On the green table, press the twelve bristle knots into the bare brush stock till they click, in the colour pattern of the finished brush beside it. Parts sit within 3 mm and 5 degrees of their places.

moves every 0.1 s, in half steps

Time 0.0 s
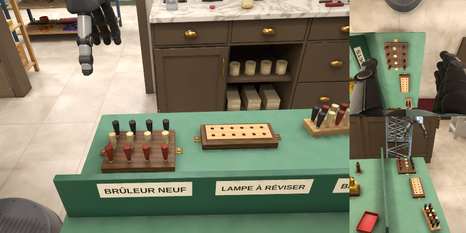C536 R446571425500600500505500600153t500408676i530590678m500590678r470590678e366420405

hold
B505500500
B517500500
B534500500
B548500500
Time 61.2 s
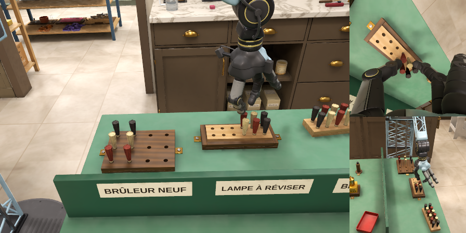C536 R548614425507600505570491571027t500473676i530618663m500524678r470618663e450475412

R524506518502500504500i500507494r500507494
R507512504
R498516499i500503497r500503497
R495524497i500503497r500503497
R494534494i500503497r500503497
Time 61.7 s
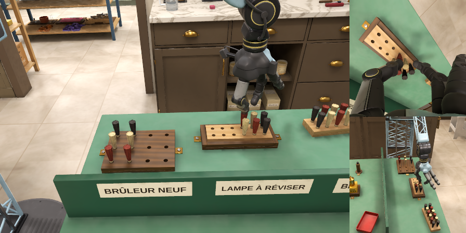C536 R549616426506600506570492571024t500477674i530620661m500524678r470620661e451480412

R494538494i500503497r500503497
Rt500495503i500505496r500503497
Rt500492504r500505496
Rt500490505r500505496
Rt500488506
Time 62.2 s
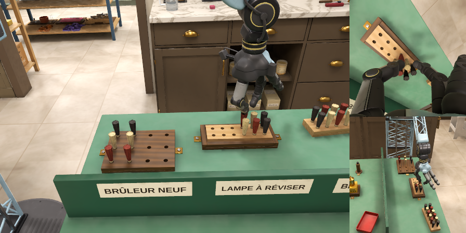C536 R548616425505600505570493571020t500480672i530623659m500524678r470623659e452480412

R501528503t500487506r500503497
R504508505t500486507
R503488506t500485506
R481482496504498498500t500486505
R451482481502494497500
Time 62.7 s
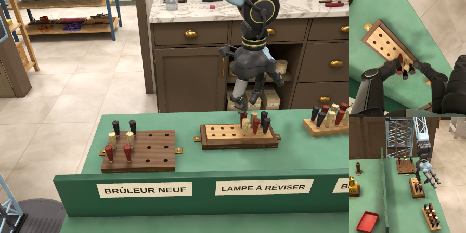C536 R547614425505600506570492571034t500466679i530623658m500524678r470625657e451478412

R418486465501490498500t500502499e464426478
R400490462500488500500t500507497
R392496460500488500500t500508497
R391496457502488501500
R389498456501488503500t500503499
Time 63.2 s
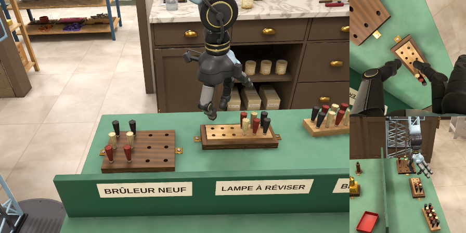C536 R522612415506600507562491578029t500472676i530623658m500524678r470625657e441459404

R391500457499488502500
R390500459499488502500
R390500459501488503500
R392502455501488503500
R393506458499488502500
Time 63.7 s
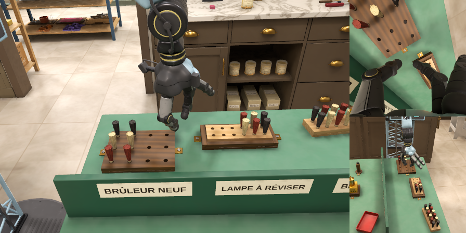C536 R495612404505600507553491584028t500473676i530623658m500524678r470625657e430446394

R390506459499488502500
R390508459501488503500
R392508455501488503500
R396514457501488503500
R415516468499490502500
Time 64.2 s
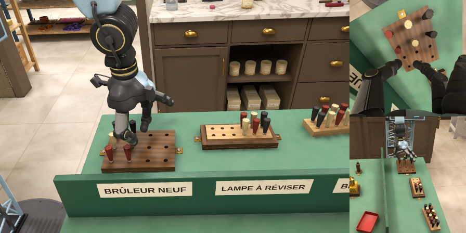C536 R468615394504600508544491589028t500473676i530623658m500524678r470625657e422439384

R438520479500494500500
R467530488
R489540496499498502500
R501538498
R502528501
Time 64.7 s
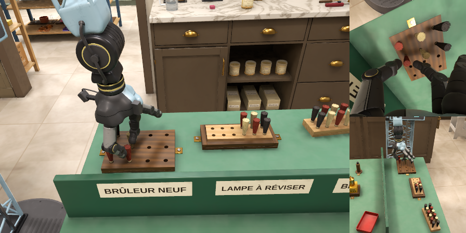C536 R463623392504600508542492591028t500473676i530623658m500524678r470625657e424443380

R498516499
hold
hold
hold
hold
Rt500504500m500497500
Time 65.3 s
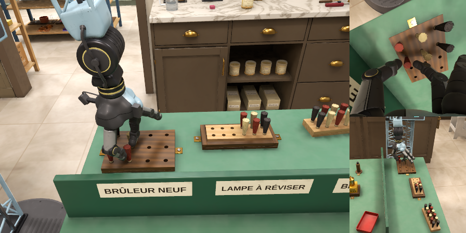C536 R462624391504600508542492591028t500473676i530623658m500524678r470625657e426445380

Rt500505500m500495500
Rt500505500m500495500
Rt500505500m500495500
Rt500503499i500501499m500496499r500499501
Rt500503499i500498502m500495499r500494505
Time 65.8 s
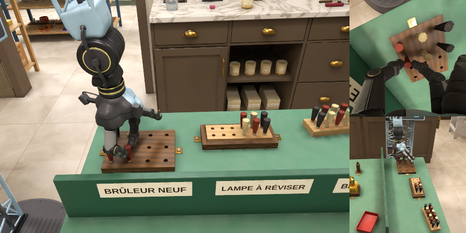C536 R463624391504600507542492591016t500479676i530623659m500518678r470624657e426445381

R500490500t500503499i500496503m500495498r500493506
R500472500t500503499i500496503r500492506
R513458505500498500500i500497502r500492506
R535458511500494500500r500493505
R565466519502490501500i500503498e497494514
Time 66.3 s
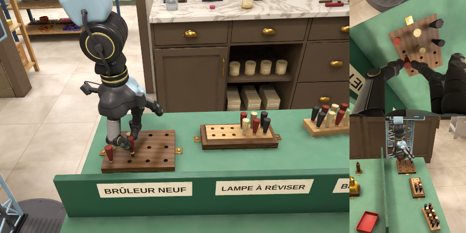C536 R467617393504600507539492592015t500479676i530613667m500517678r470613666e422440381

R591472526502488501500e511506518
R602476530500488500500
R607480531500486500500
R605482530500486500500
R606486528501486498500
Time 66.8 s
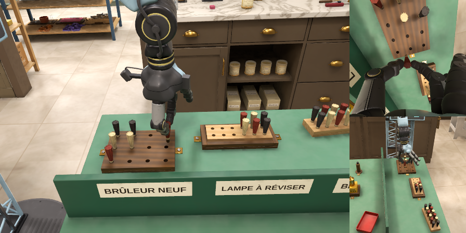C536 R492611400502600508529492595015t500479676i530616664m500517678r470612667e427444386

R607486531501486498500
R607488531501486498500
R607490531499486497500
R605492530499486497500
R606494532500486500500
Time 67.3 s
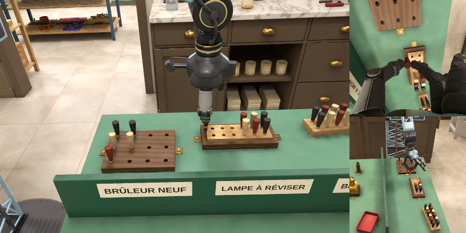C536 R519608408501600509517491598015t500479676i530616664m500517678r470612667e436455389

R607494531500486500500
R595498526501488498500
R575502522499492497500
R548508513499494497500
R521514507
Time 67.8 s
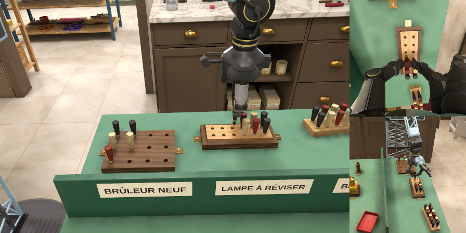C536 R537609414500600508508492599015t500479676i530616664m500517678r470612667e446469392

R503516502
R500512500
hold
R500504500
hold
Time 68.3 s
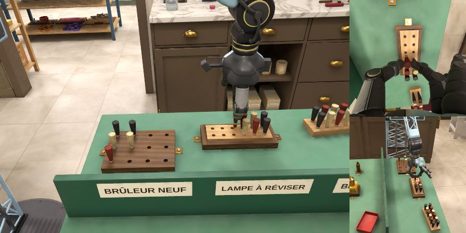C536 R538611414501600508508491599015t500479676i530616664m500517678r470612667e447471392

hold
hold
R500520500
R500538500
R500544500
R503532499
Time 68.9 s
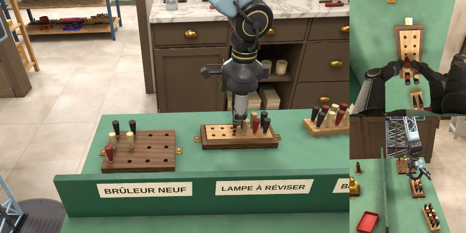C536 R538617414501600509508491599015t500479676i530616664m500517678r470612667e448475392

R498522499
R498518499
R500510500
R500504500
hold
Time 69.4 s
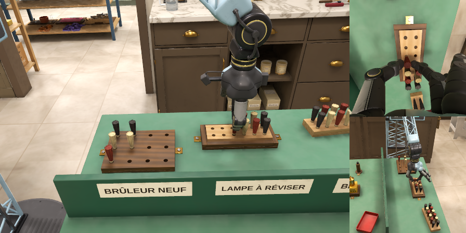C536 R538621414501600509508491599015t500479676i530616664m500517678r470612667e450477392

hold
Rt500502500i500501500m500498500
Rt500501500m500499500
R500500500t500499500m500501500
Ri500500501
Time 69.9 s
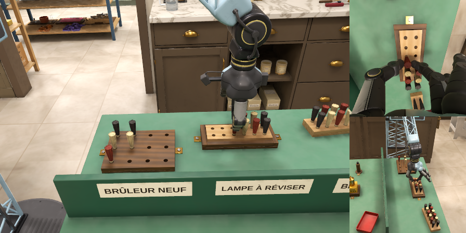C536 R538621414501600509508491599016t500479676i530616664m500518678r470612667e450477392

Rt500498500i500498502m500501500
Rt500498500i500499501m500501500
Rt500496500m500504500
Ri500503497m500505500r500504498
Ri500506495r500508494
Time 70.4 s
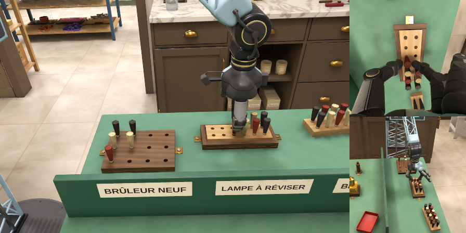C536 R538621414501600509508491599023t500475676i530616665m500522678r470613666e450477392

Rr500509493
Ri500505496
Ri500505496
R500488500i500505496r500505496
R499464502i500505495r500505496
